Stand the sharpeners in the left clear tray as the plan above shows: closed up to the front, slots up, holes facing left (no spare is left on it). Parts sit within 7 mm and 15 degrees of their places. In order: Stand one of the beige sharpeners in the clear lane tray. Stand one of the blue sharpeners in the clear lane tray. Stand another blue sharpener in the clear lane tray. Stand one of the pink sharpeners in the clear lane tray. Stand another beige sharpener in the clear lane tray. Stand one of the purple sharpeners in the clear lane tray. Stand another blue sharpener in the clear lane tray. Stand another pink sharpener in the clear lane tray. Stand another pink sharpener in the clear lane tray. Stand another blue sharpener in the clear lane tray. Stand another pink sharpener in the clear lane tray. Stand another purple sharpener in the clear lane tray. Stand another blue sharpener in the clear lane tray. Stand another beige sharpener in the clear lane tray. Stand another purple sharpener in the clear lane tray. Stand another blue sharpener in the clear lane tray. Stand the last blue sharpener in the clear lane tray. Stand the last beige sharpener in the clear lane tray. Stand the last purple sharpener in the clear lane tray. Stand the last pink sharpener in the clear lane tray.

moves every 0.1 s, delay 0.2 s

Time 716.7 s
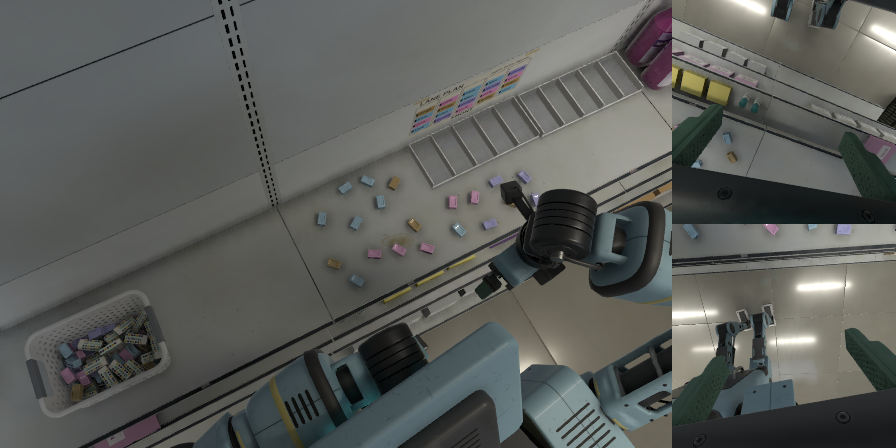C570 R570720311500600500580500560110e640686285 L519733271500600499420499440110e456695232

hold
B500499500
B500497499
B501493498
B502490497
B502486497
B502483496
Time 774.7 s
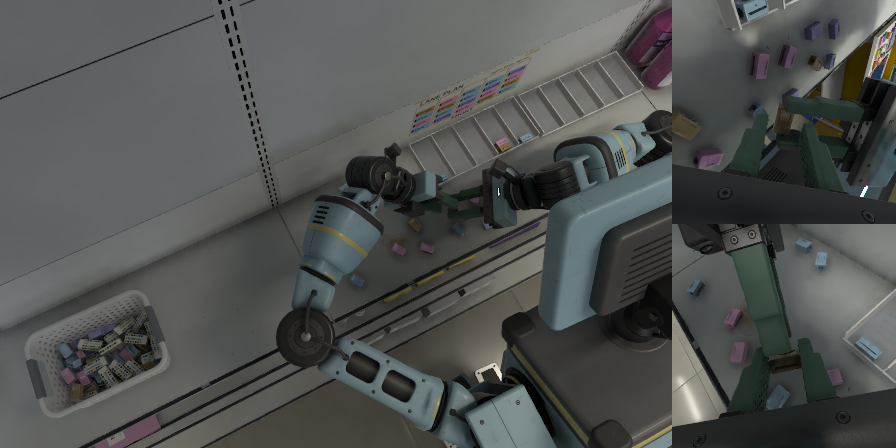C570 R560771356424564503504500600027e666759391 L559769356576565496565424496031e489740287

R528504534490514488500 L514507496516518518500
R536505544488519484500 L522513495518522521500e509483513
R540507549487522482500 L524515494518525522500e513481518
R542507550488524481500 L523515494516527523500
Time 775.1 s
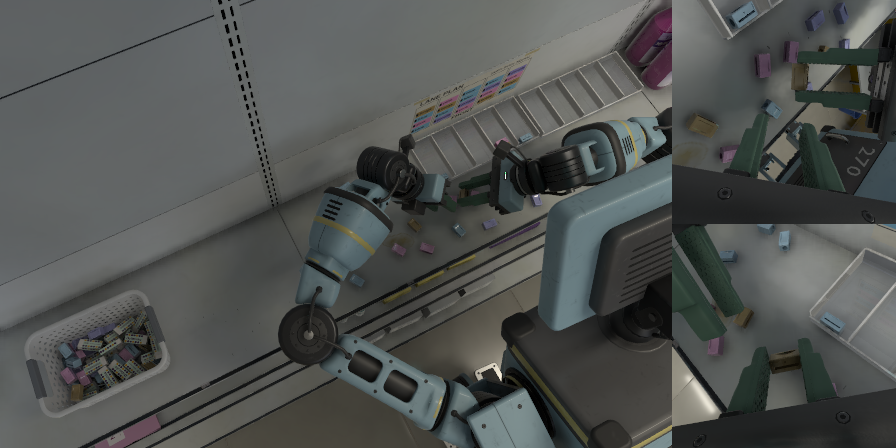C570 R568773367433574506520510598027e671757391 L559768355561579496574441469031e490735288

R542505550490525482500 L523514494513527523500
R542506550491526482500 L523514495510528523500
R541505550493527483500 L523513495508529522500
R541505550495528483500 L522512495506528521500
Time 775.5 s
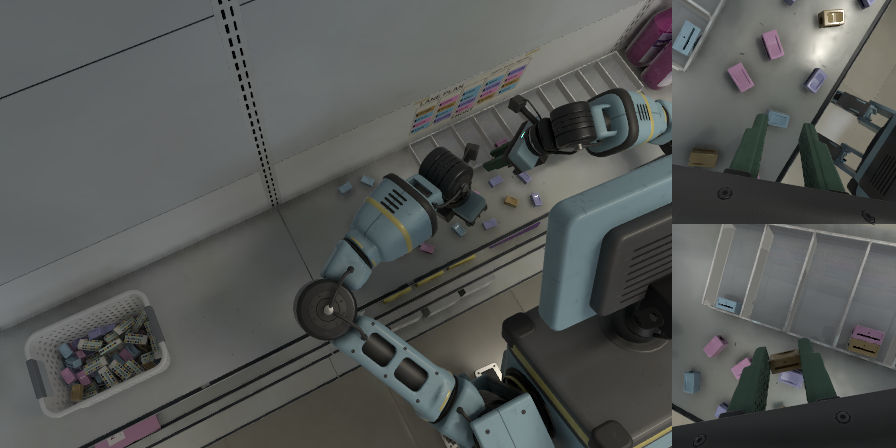C570 R586776388459591511556516581027e681751392 L569774352530595498567477429031e497728297

R537504544497525485500 L517510495503522517500e529484524
R529503534499519488500 L511505497502514511500
R518502521500512492500 L505502498501507505500
R507500509
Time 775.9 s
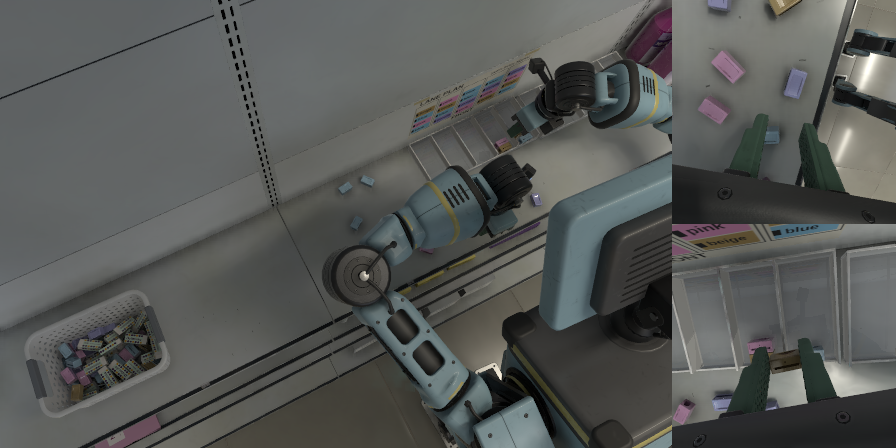C570 R603778408486598514584505553027e684747392 L577779350502600500540499408031e509721309

R500500502
hold
hold
R500501500
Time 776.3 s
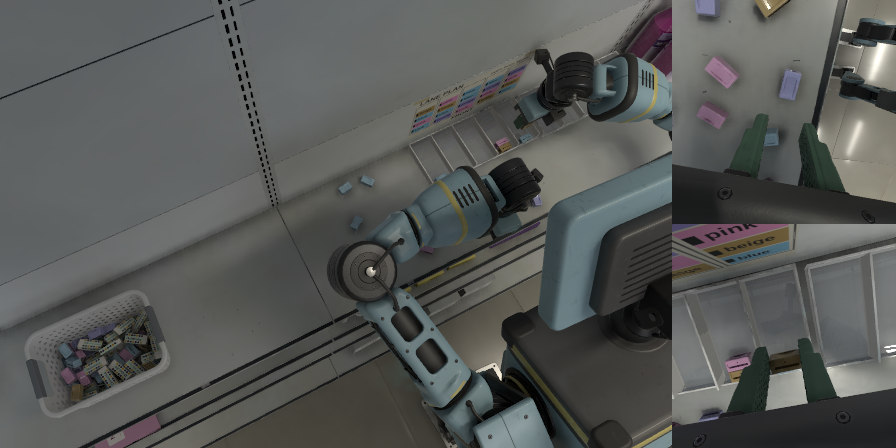C570 R606778412492599515588500547027e684746392 L578779350500600500536500407031e512720310

R500503499
R499505499
R499506499
R500510498
R501514498
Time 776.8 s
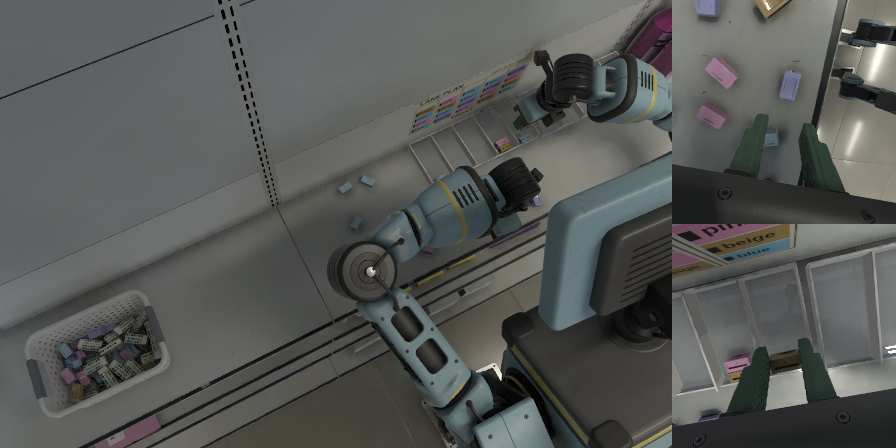C570 R606779411492598515588500547027e684746392 L578779350500600500536500407031e512720310

R501516498
R501515499
R500511499
R500506499
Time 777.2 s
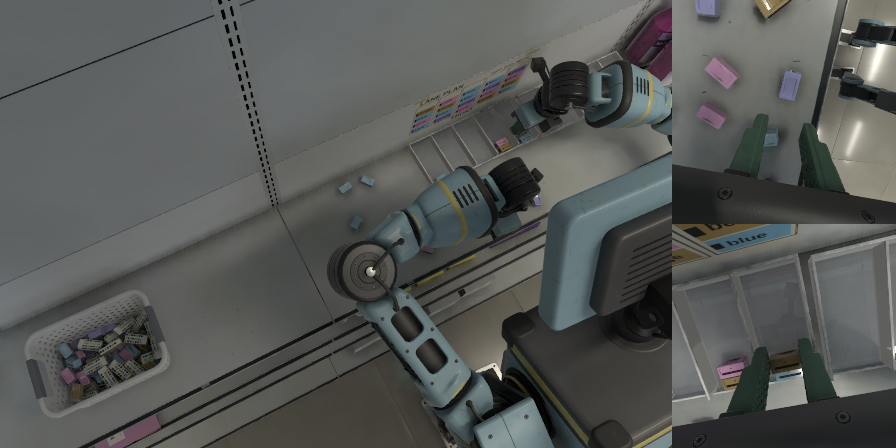C570 R606784411492598515588500547027e685749392 L578779350500600500536500407031e512720310

hold
hold
hold
R500500500
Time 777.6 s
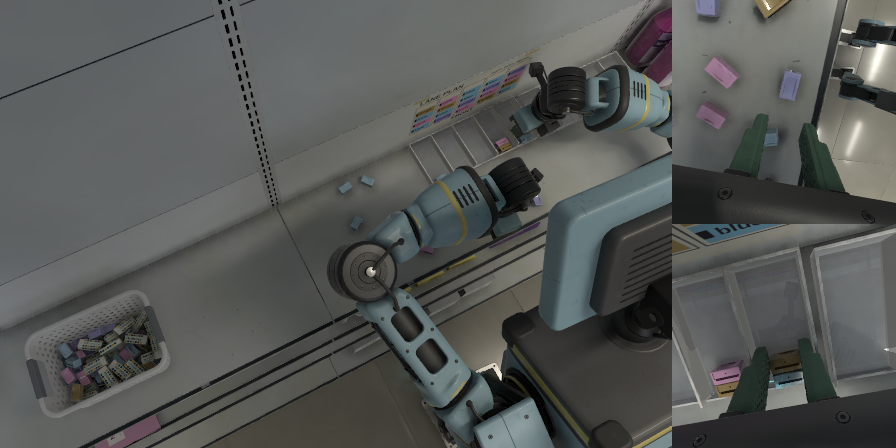C570 R606787410491598515588500547027e685750392 L578779350500600500536500407031e512720310

hold
hold
L500500500
R500500500500500500510
R500500500500500500503
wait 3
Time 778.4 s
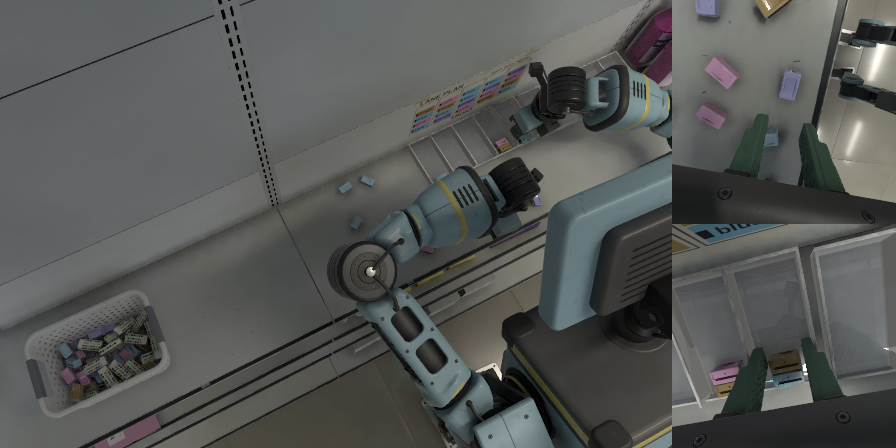C570 R606787410492599515588500547031e685750392 L578779350500600500536500407031e512720310

hold
R500493500 L509500505
R500485500 L518500509
R501476500 L518500509
R502471498e498480500 L511500506
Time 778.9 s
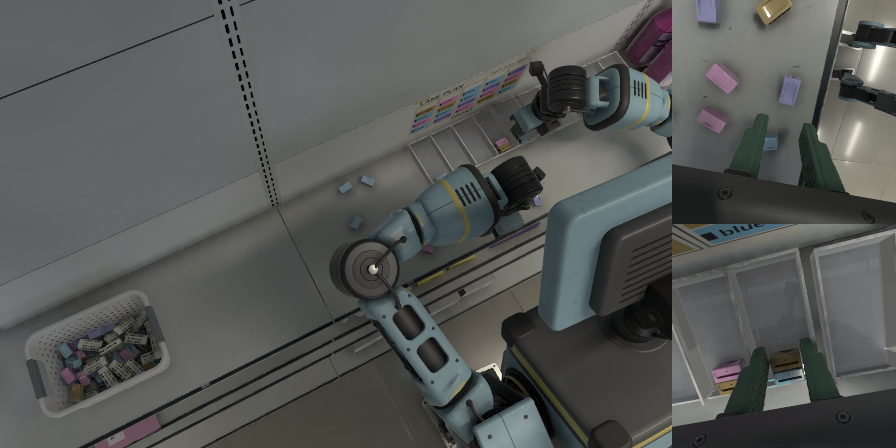C570 R606785410492599515588500547030e685750392 L580779351500600500536500407031e513720311

R509472488e510475498 L505500503
R519479477e519482497
R531485465e532483494
R537489458500501500500e537487492
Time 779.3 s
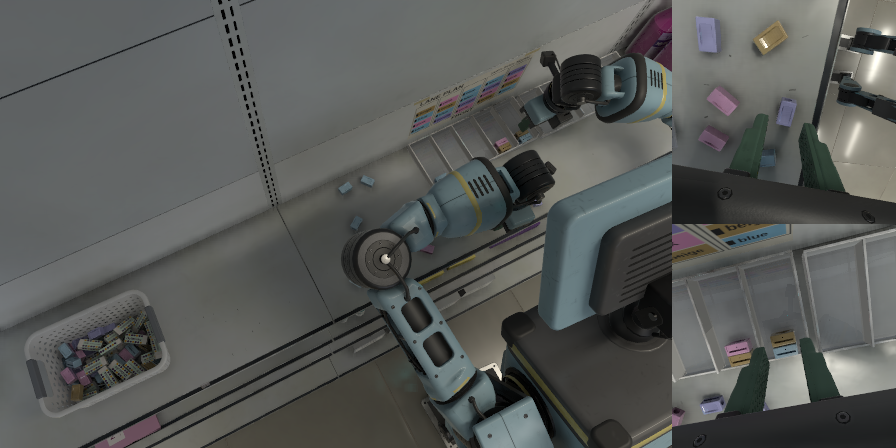C570 R609774407492598515588500547030e686742391 L585779353500600500536500407031e518720315

R534491462e533490491
R525494471
R513498484
hold
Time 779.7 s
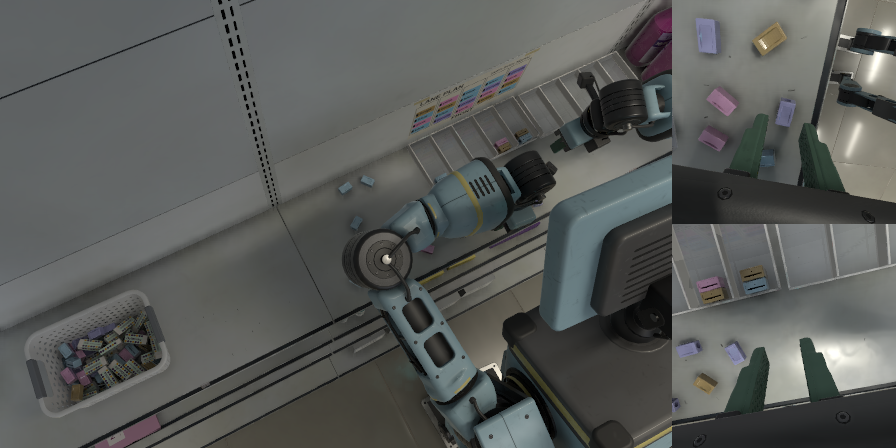C570 R622769391491598516588500547030e700737388 L585779353500600500536500407031e518719315

hold
hold
R500500500500500500513 L501505499
L501511499
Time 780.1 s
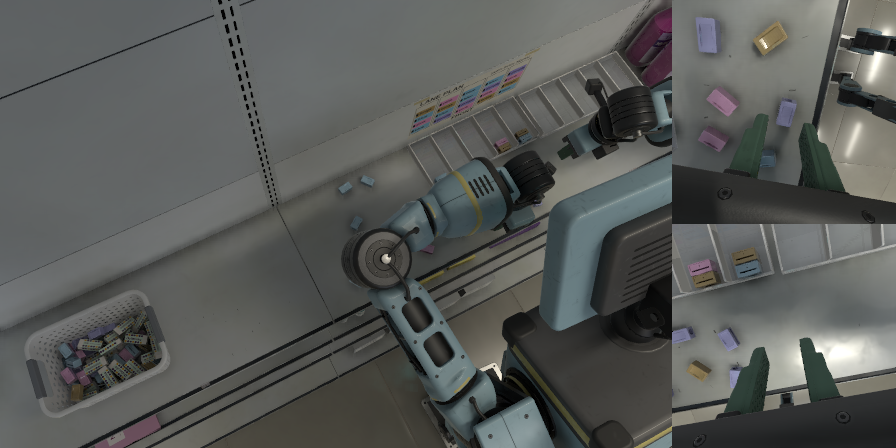C570 R624769389492598515588500547030e703736387 L585779353500600500536500407031e518719315

L501517499
L501519500500501500500
L501516500
L500510500
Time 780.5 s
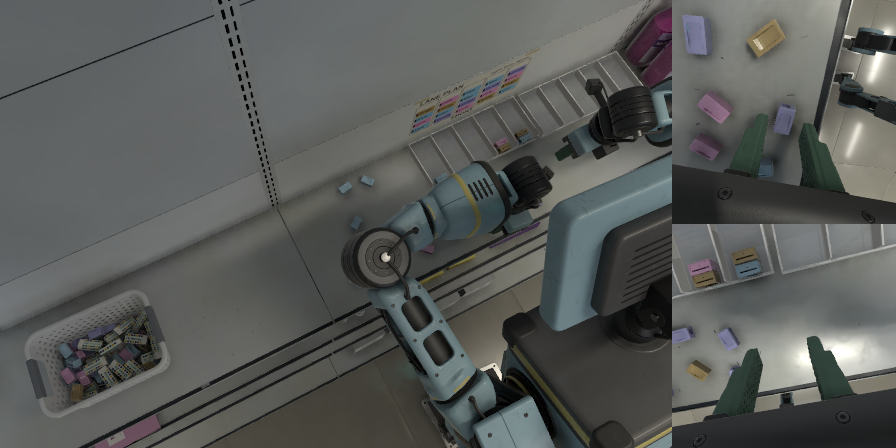C570 R624769389492598515588500547043e703736387 L585785353500600500536500407031e517721316

L500505500
hold
hold
hold
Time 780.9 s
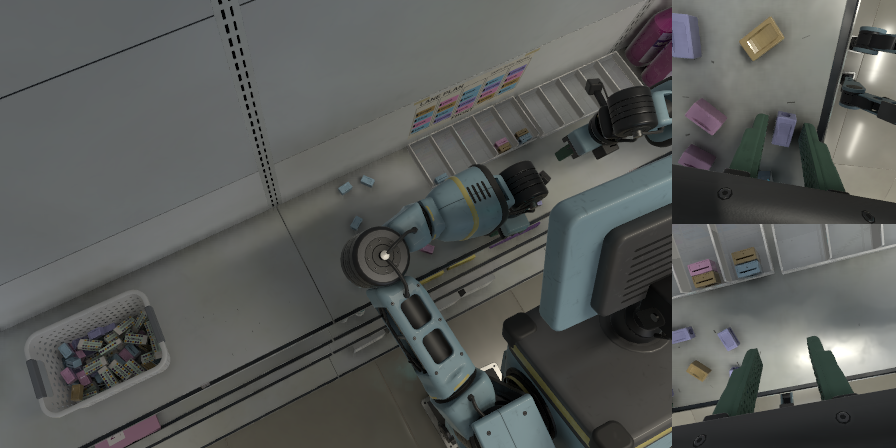C570 R624769389492598515588500547043e703736387 L585788353500600500536500407031e517724317

L500500500500500500482
hold
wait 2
L500496500
L500489500500500500496
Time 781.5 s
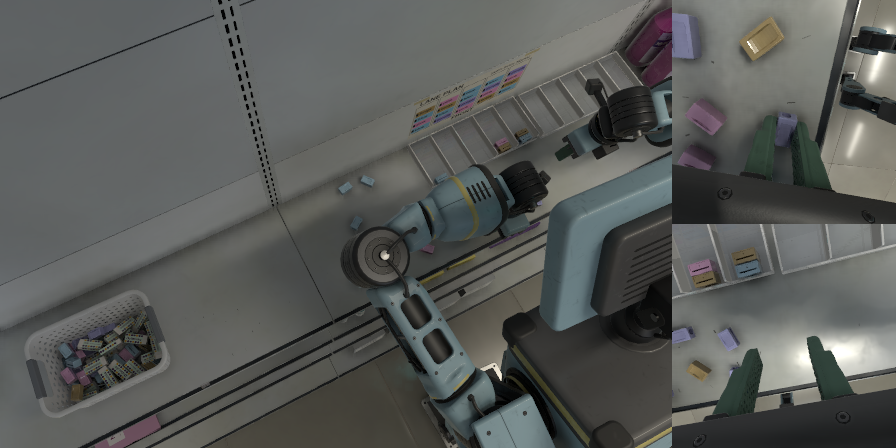C570 R624769389492598515588500547043e703736387 L585789353500600500536500407016e517724317

R497499498500498501500 L499481500500503499500
R491499495500494503500 L497476500500508497500
R478500488500487506500 L493479501502518492500
R461500479500478511500 L487487502504531486500
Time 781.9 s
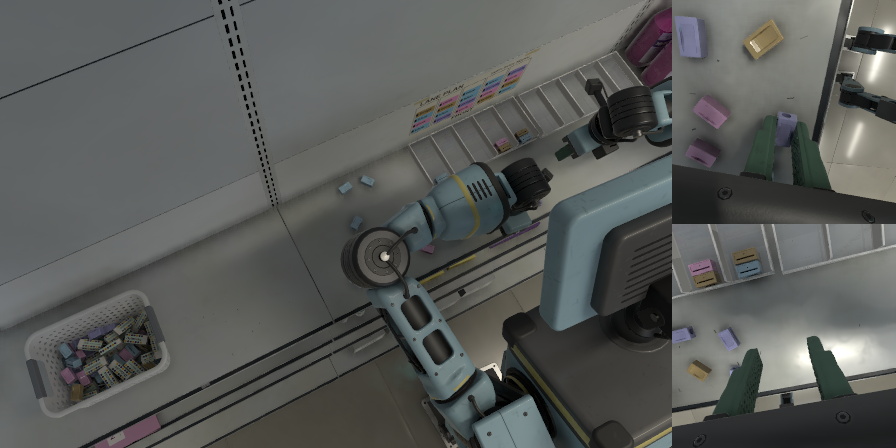C570 R624769388491598515588501547043e703736387 L585784353501600500534500406016e517722316

R450499473502472515500 L483494503507539482500e465527476
R447498471504471517500 L482497503510542481500
R448497471506471518500e480509505 L483497502514542482500
R449497471507471519500 L483496502517541482500
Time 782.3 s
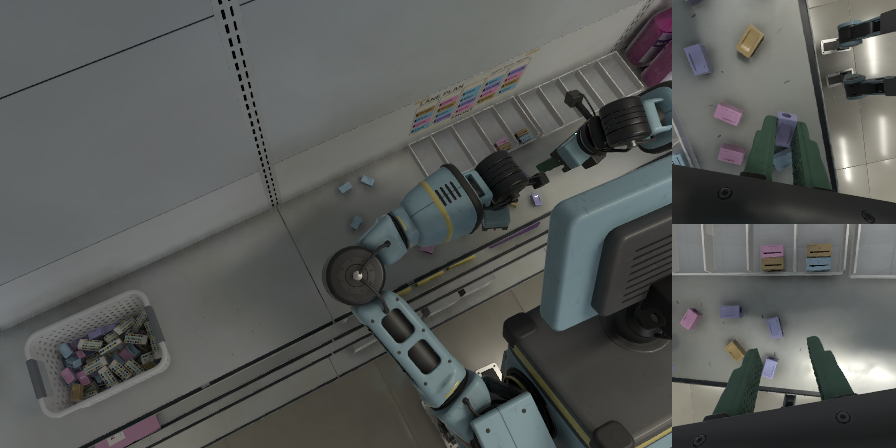C570 R609769381473596511570512571043e697739389 L581778354520598502495503400016e506728309

R449497471509473519500 L483496502520540482500
R449497471511474519500 L483497503523538483500
R450497472512476519500 L483496503525536484500
R455498475511479518500 L483495503528535484500
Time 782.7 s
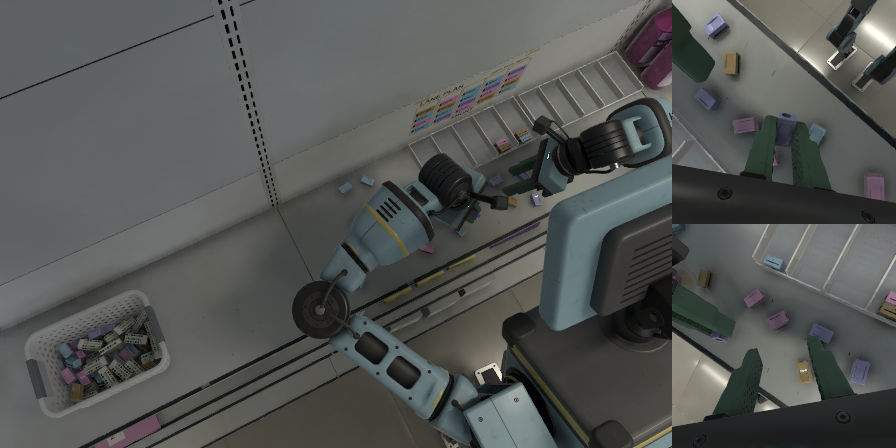C570 R587767368445584503531516594043e687744391 L574776355548588504444534424016e495743298

R460500480510483516500 L483495502528532484500e493527482
R468507488507490510500 L487497501522523488500
R477512494503496504500 L492498501515514492500
R484512498
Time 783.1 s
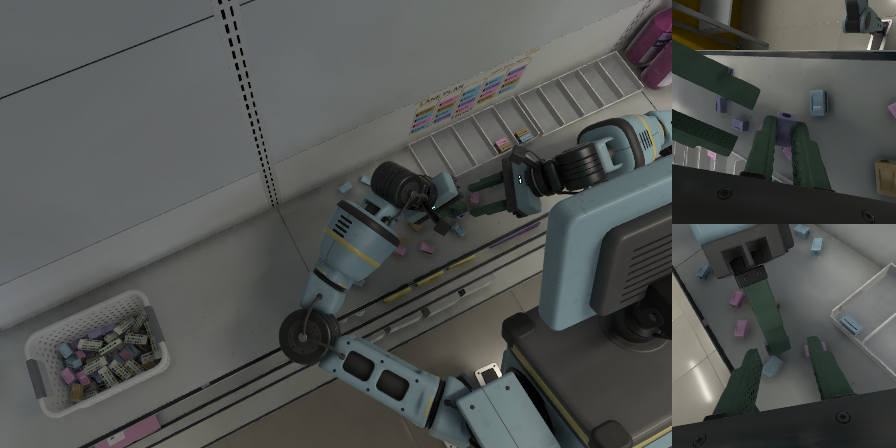C570 R568766357426567496497503600043e675752392 L566774356571570505432570478016e491757289

R490509499 L500500500502502499500
R495505500
hold
L500500500
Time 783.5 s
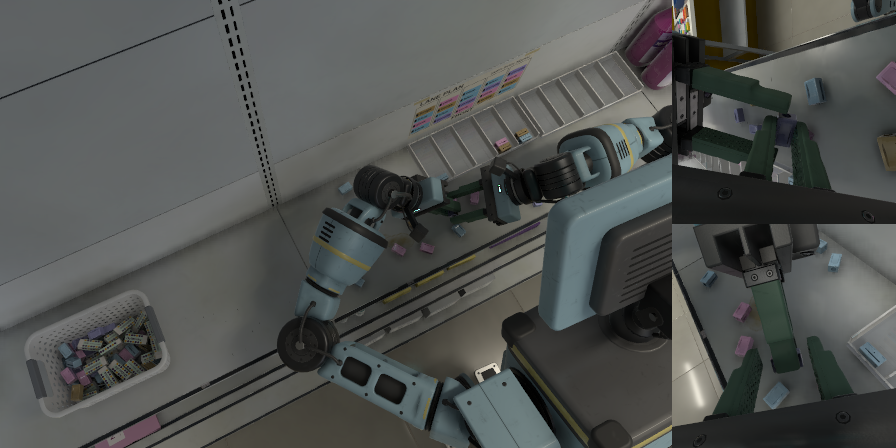C570 R560771356424565495493500600043e669755391 L564773357577564504436577496016e490760287

hold
R500500500500500500481
hold
hold
R500500500
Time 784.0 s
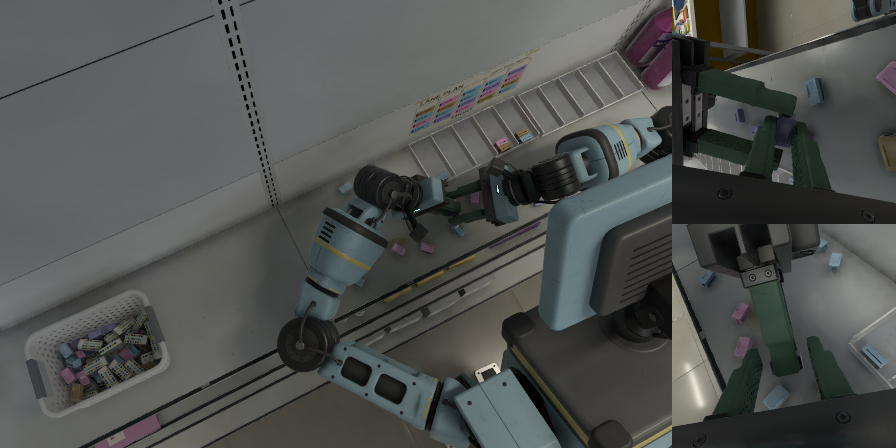C570 R560771355424564495493500600041e669755391 L564773356577564504436577496016e490760287

hold
R500500500500500500495
hold
hold
L500500500500500500515
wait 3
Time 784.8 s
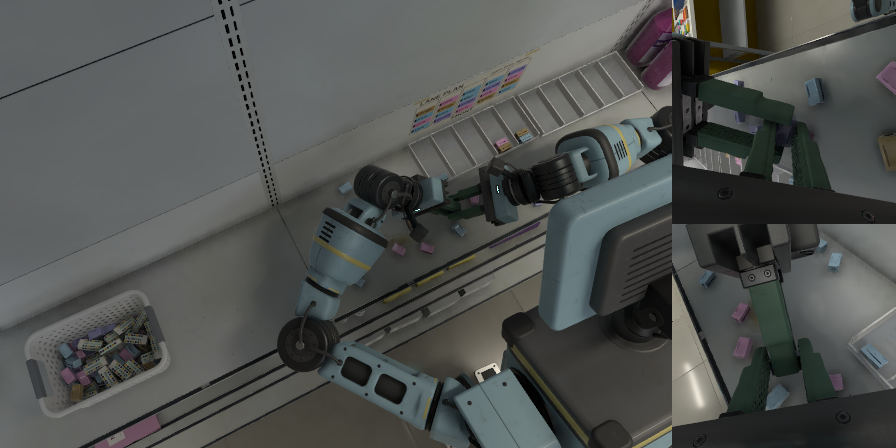C570 R560771356424564495493500600027e669755391 L564773356577564504436577496021e490760287

L498499500
L492493499
L484486499
R500500501 L476480497498498501500
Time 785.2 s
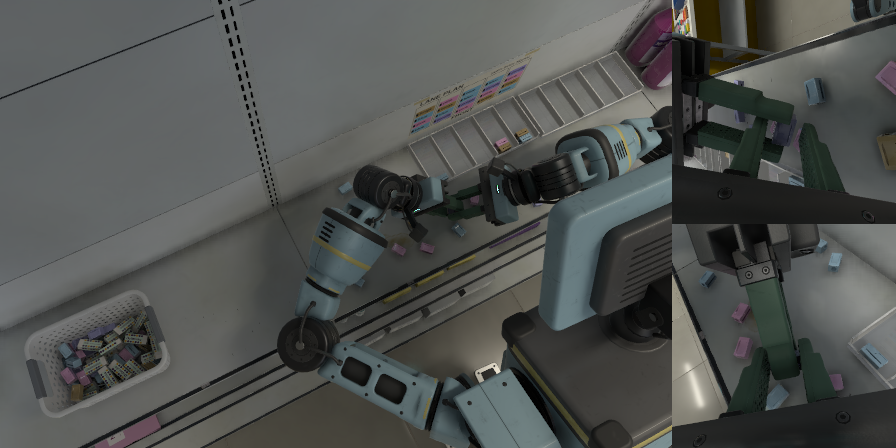C570 R560771356424564495493500600027e669755391 L563773356577564504436577496031e490760287

R502501504498502498500 L471480495493493501500
R510502516494508493500 L473488491482483503500
R518504530491515487500 L478498488471474506500e493480485
R526506543488522482500 L482504486466467507500e493479483
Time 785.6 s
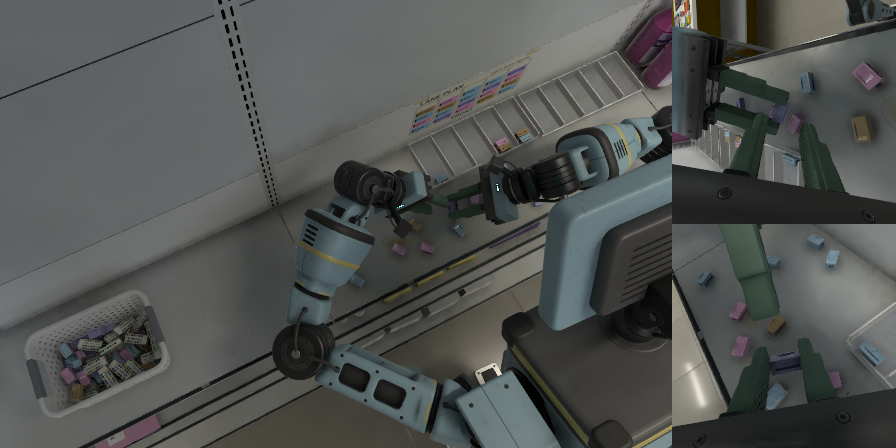C570 R560772357425566495496503600027e669755391 L553765355575566505436575485031e488756284

R531507549486526479500 L484507485465463508500e494481483
R532507552487529478500 L483509485465460508500e495484484
R532506552490531478500 L482507485466458508500e496485485
R532506552493532479500 L482507485468457507500e496487483
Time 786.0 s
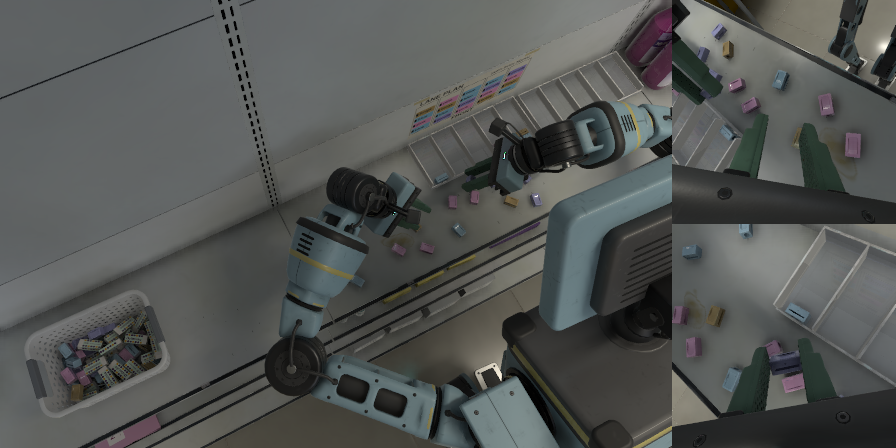C570 R572774376445584503531517593027e674750392 L545767349564577504452545425031e485748278

R532505551495532481500 L483507484470456508500e497486484
R530506548497531482500 L483508484472455508500e498487485
R526504542499528484500 L483507485474454508500e498488484
R517502527500518490500 L482507485476452509500
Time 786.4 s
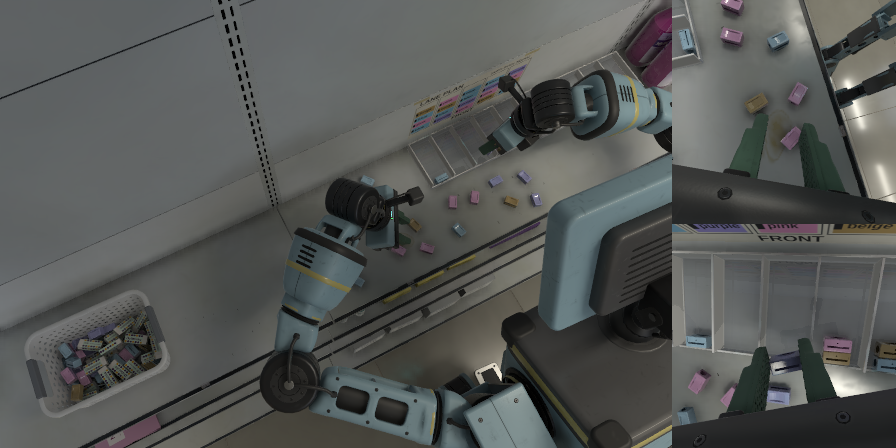C570 R586777398476596512574511566027e674743392 L537770342551586504508499400031e484742271

R508502513501508495500 L482507485477452509500
R503500505501503498500 L483505485480451509500
L483506484482450509500
L482507484484449509500e499492486
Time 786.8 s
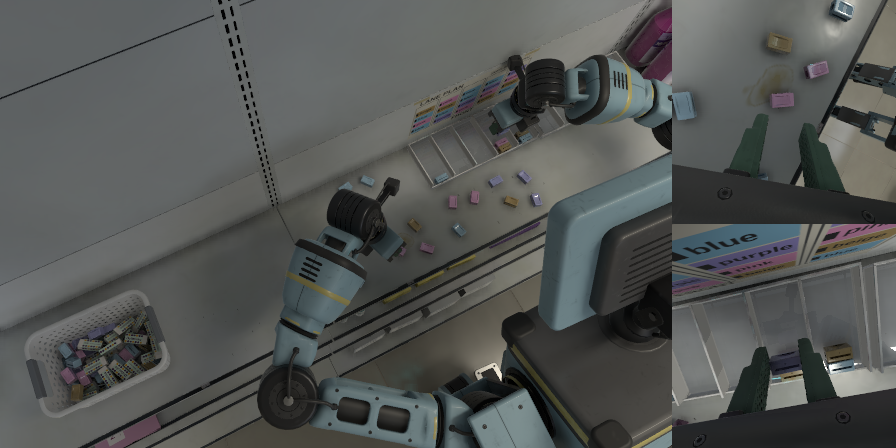C570 R592778408492599515588500547027e672740391 L530773336536593503571475434031e483738264

L482507485486449509500e501493486
L482506485488448509500e500495486
L482507484490448509500e500498487
L482505485493447510500e500497485
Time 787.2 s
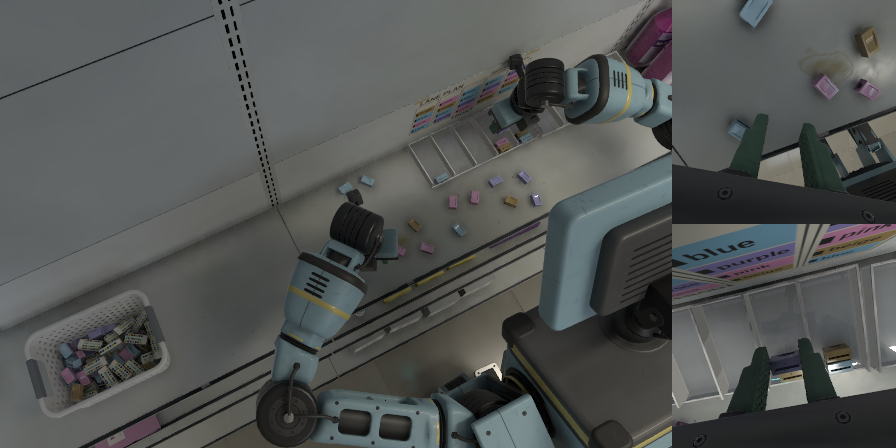C570 R592778408492599515588500547027e672740391 L522776330520598502598480507031e483735258

L483506485494450510500
L487505488496459508500
L491503492498471505500
L495501496499485503500
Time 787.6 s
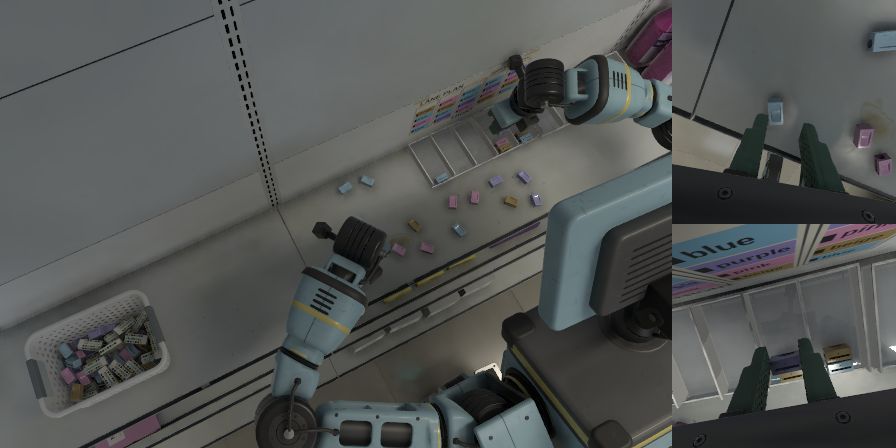C570 R592778408492599515588500547027e672740391 L514779323504600501568497573031e483734253

L498500499
L500500500
L500500500500500500500
hold
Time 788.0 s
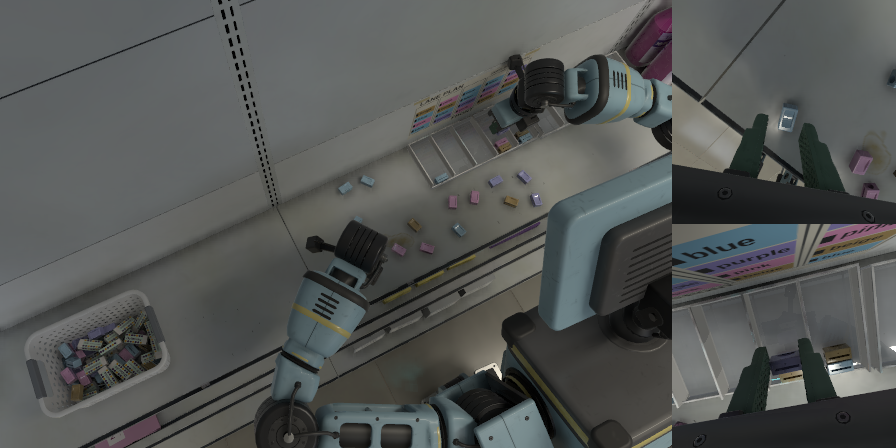C570 R592778408492599515588500547027e672740391 L513779322500600500553500585031e483734251

L501501500
R499502500 L502505501
R499503500 L504509502
R499505500 L504514502
R499507500 L503517501
R500512500 L501517500
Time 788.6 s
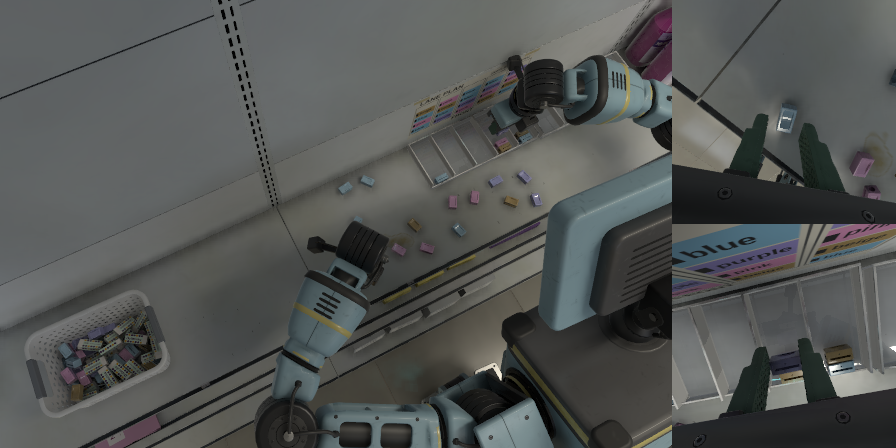C570 R592778408492599515588500547027e672740391 L513781322500600500553500585031e482735252

R500515499 L500513500
R501516499 L500507500
R501514499 L500502500
R501510499
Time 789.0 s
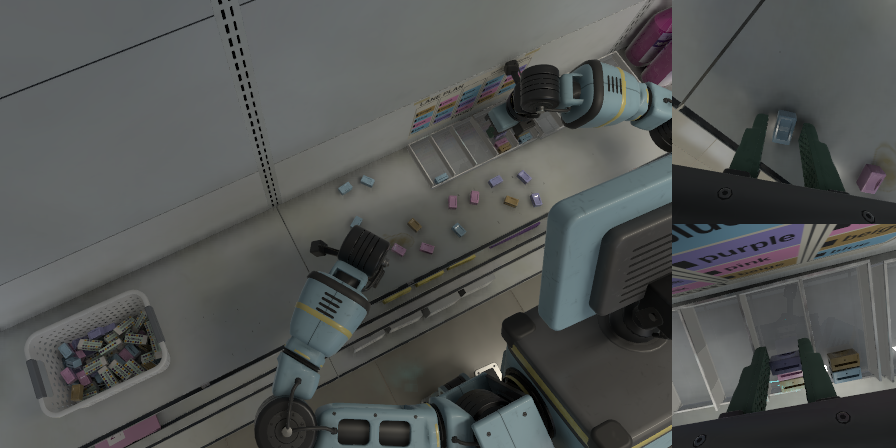C570 R592783408492599515588500547027e672743392 L514788322500600500553500585031e482737252

R501505499
R500502499
hold
hold
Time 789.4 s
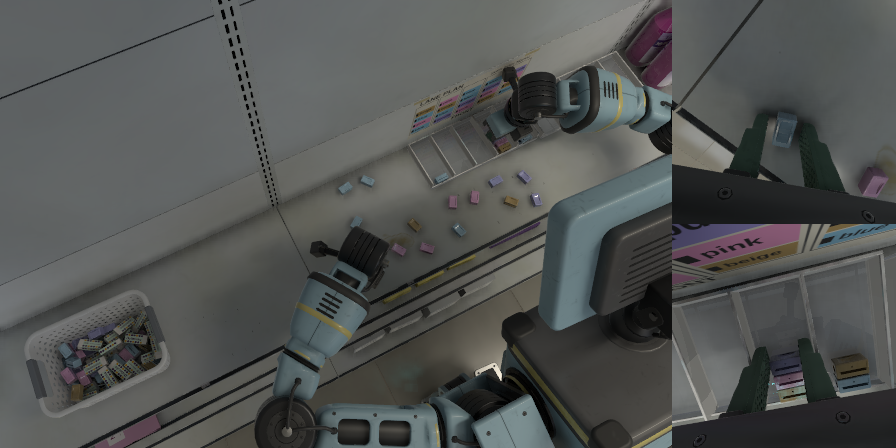C570 R592787407492598515588500547027e673745392 L514788322500600500553500585031e482737252

R500500500500500500500
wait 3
R500500500500500500510 L500500500500501500482
R500500500500500500503
L500500500500500500500
hold
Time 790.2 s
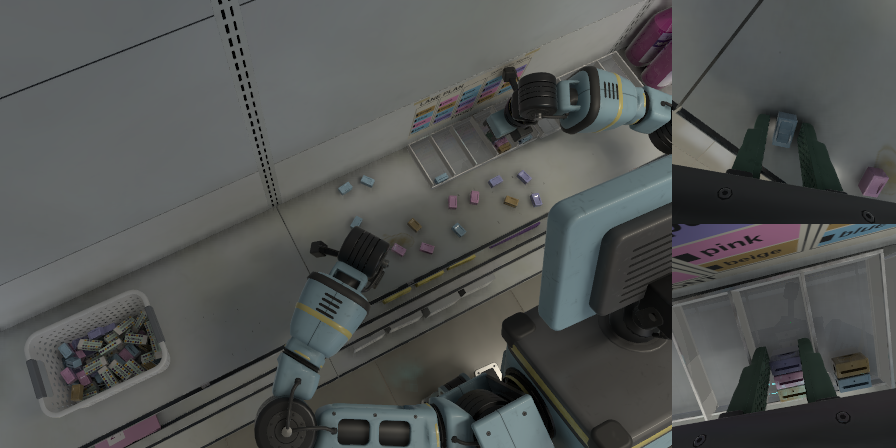C570 R592787407492598515588500547028e673745392 L514788322500600500553500585021e482737252

hold
L500500500500500500496
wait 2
R500495500 L500493500
R500488500 L501485501
R500478500 L506477504500503497500
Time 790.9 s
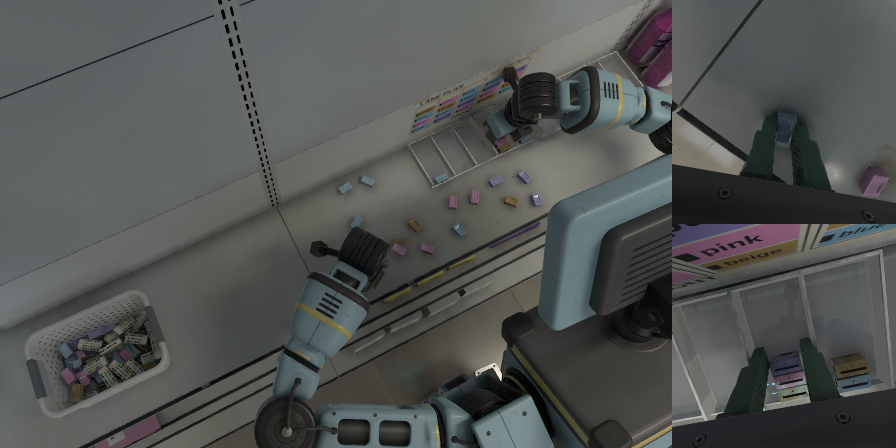C570 R592787407492598515588500547030e673745392 L514788322500600500553500585016e482738252

R500472499500499500500 L512476508500507494500
R496474493500495502500 L524482517501515488500
R492480484500490506500 L536491526503522482500
R485487470501482511500 L543496531505525479500e502501530
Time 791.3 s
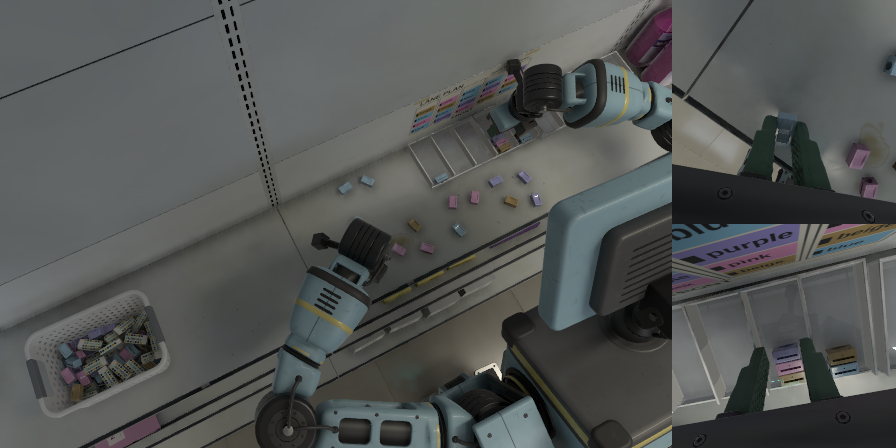C570 R592779407491598515588500547030e672741392 L517780324504600500557498582016e482735254

R479491459503475515500 L544496531507526478500e504503531
R476494452506472518500 L544495531509526478500e504509531
R475494450507471519500 L544496531511524477500e505513532
R475492451509472519500 L544495531513523477500
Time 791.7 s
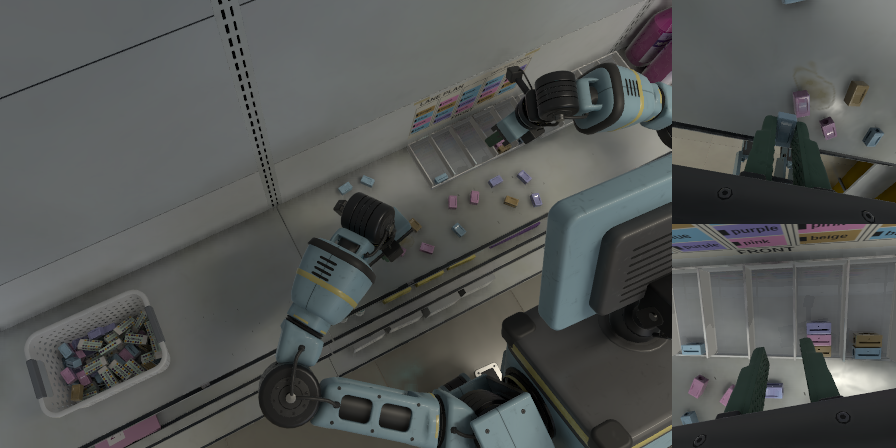C570 R586772395474596513573511568030e675741392 L534777336532595499578474557016e484735266

R475492451511473519500 L543495531514522478500
R476492451513474519500 L540495529515520479500
R477492453514476519500 L536496526515517481500
R481493461512482516500 L524497518511511486500
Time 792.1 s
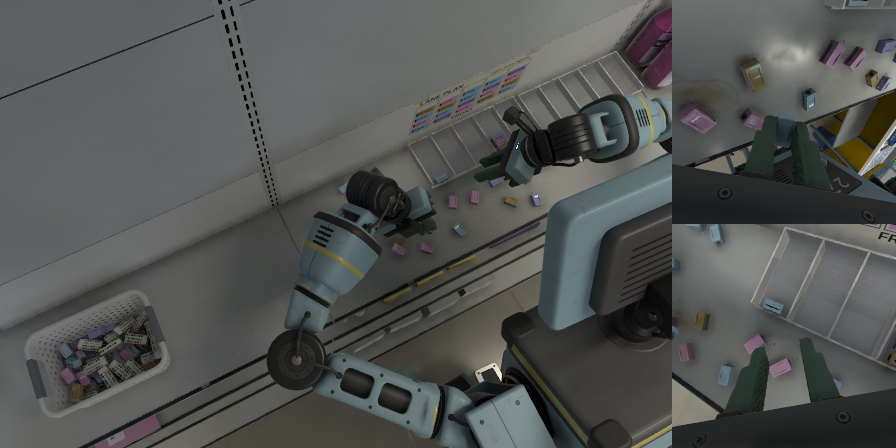C570 R575769374444582509535514593030e676746392 L553775348561579497577440521016e486742280

R487495472509488512500 L512498509506505493500
R493497485505493506500 L504499503503502497500
R498499495
hold
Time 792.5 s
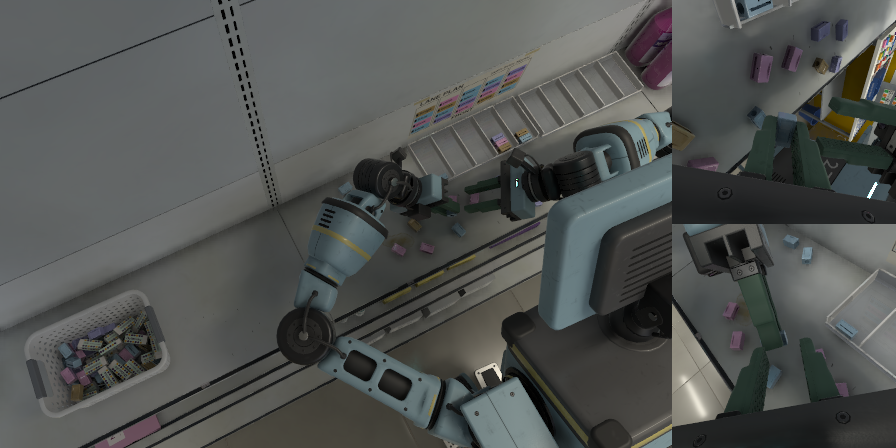C570 R567766357425566504506501600030e673751392 L564773356576565497565424498016e490749289

hold
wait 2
R500501501 L500500500
hold
hold
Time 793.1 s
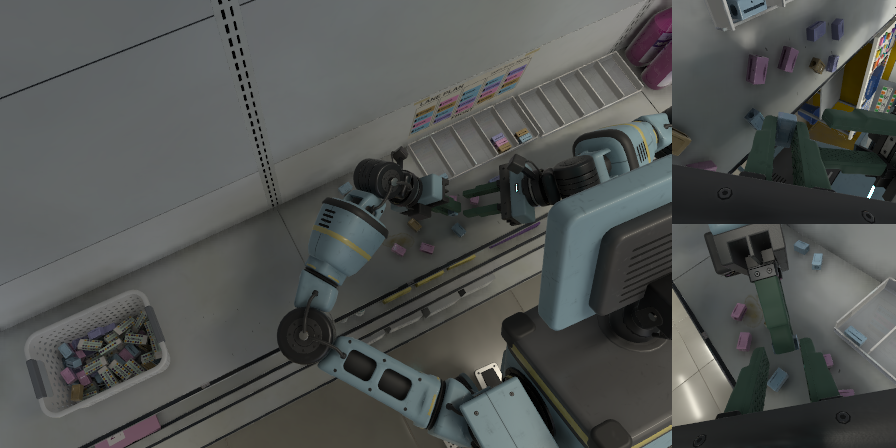C570 R567765356424565503504500600030e673751392 L564773356577564497564423497016e490749289

hold
R496503500500500501513
R492506500
R488510500500500500500
R486512500
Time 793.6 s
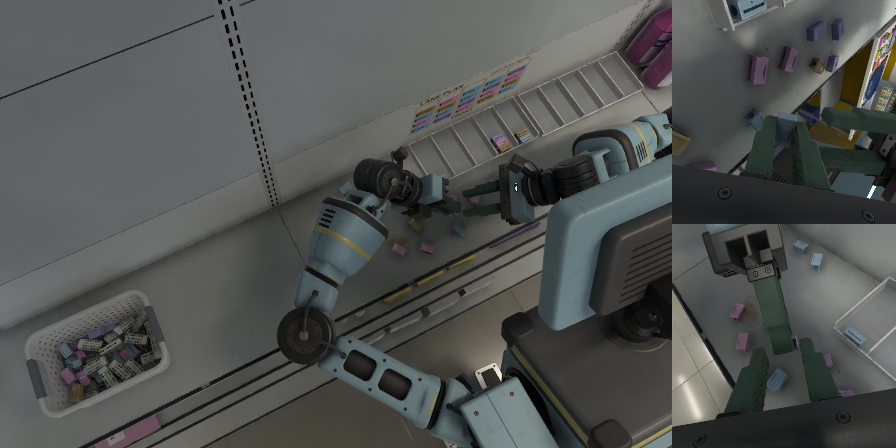C570 R566766356423564503504500600031e673752392 L564773357577564497564423497016e490749289

R488511500
R492507500
R496503500
hold
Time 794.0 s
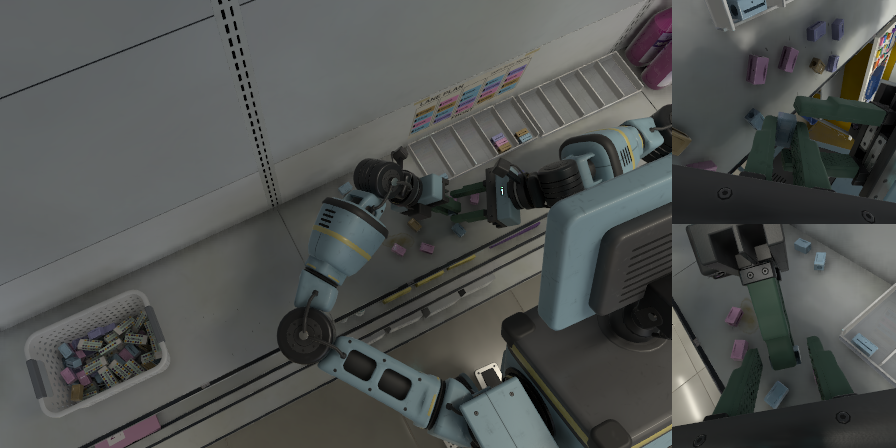C570 R561771356423564503504500600043e668755391 L564773357577564497564423497016e490749289

hold
R500500500
hold
R500500500500500500481
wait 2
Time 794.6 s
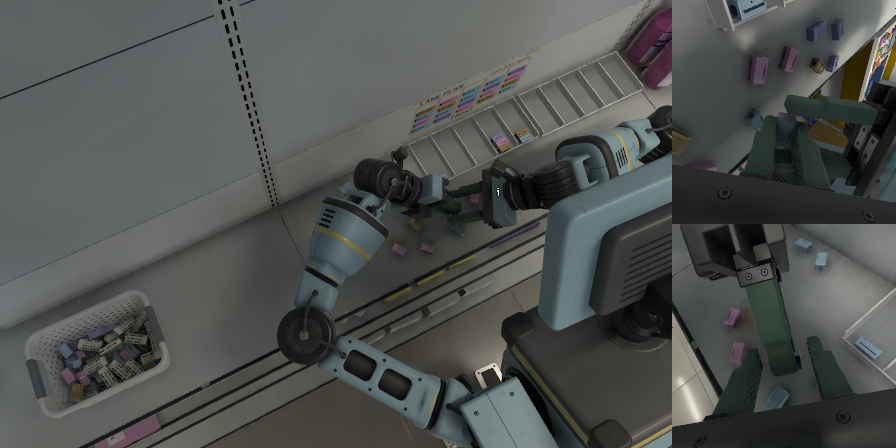C570 R560771356423564503504500600043e667755391 L564773357577564497564423497016e490749289

hold
hold
R500500500500500500495
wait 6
L500500500500500500515
hold
hold
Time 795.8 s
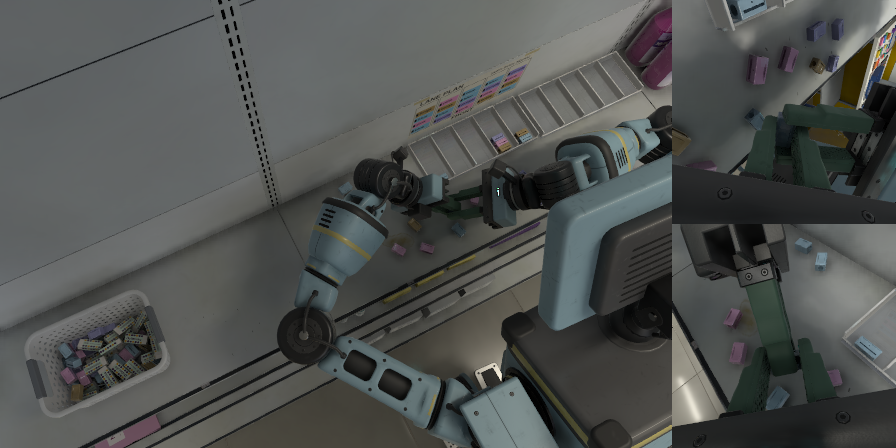C570 R560771356423564503504500600027e667755391 L564773357577564497564423497016e490749289

hold
L497497500
L490491500
L482485500501500501500
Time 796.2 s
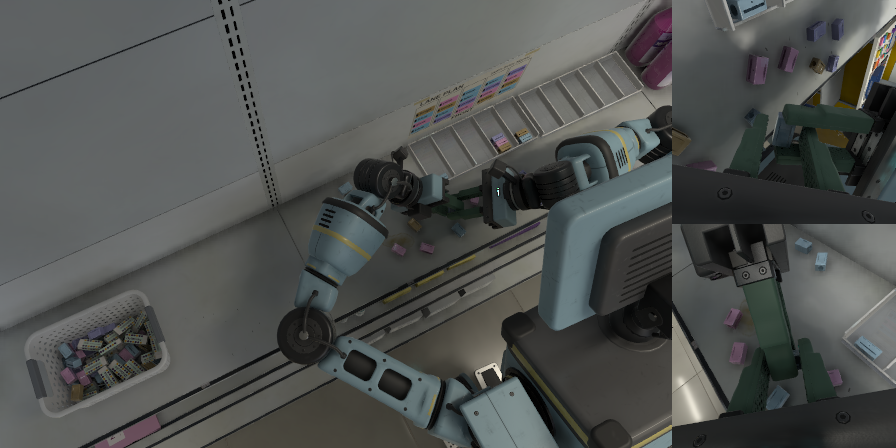C570 R560771356423564503504500600027e667755391 L564773357577564497564423497031e490749289

L475480499502502501500
R504500507498503497500 L476483496508508505500
R510502519494508492500 L484495492517517511500e499489497
R518504533489514488500 L492506489524526516500e499489496
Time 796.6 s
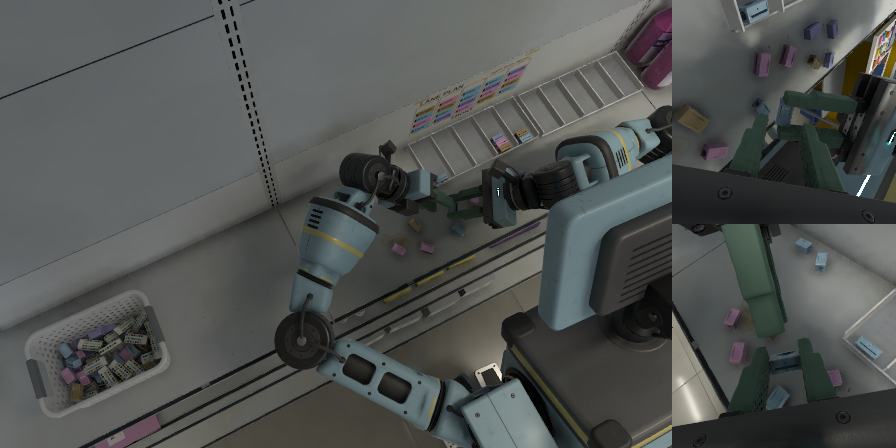C570 R560772356424565503504500600027e667755391 L556766356576565497565424493031e489747287

R525506545486520484500 L497512487527533519500e500493499
R528506551486524481500 L498514486527537521500
R529507553487526480500 L499515485525540521500
R529506553490527480500 L498513485521541521500
